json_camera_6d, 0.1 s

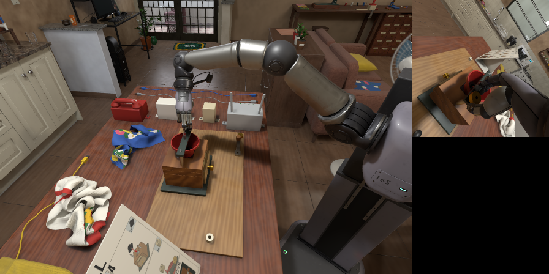R -60 -44 734, 1 76 65, -3 65 -76, 29, tips 13 18 104, 20 60 106, 5 60 105, -8 34 55. Base. Camera 1501, -1 -76 -65
{"arm": {"position": [-0.060, -0.044, 0.734], "rotation": [0.999, 0.015, -0.033, -0.035, 0.646, -0.763], "gripper": 0.029, "thumb": [0.013, 0.018, 0.104], "index": [0.020, 0.060, 0.106], "middle": [0.005, 0.060, 0.105], "ring": [-0.008, 0.034, 0.055]}, "base": [0.000, 0.000, 0.000]}

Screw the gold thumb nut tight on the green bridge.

{"arm": {"position": [-0.060, -0.045, 0.735], "rotation": [0.961, -0.185, 0.203, 0.275, 0.618, -0.737], "gripper": 0.029, "thumb": [0.012, 0.018, 0.104], "index": [0.020, 0.061, 0.106], "middle": [0.005, 0.060, 0.105], "ring": [-0.008, 0.034, 0.055]}, "base": [0.000, 0.000, 0.000]}
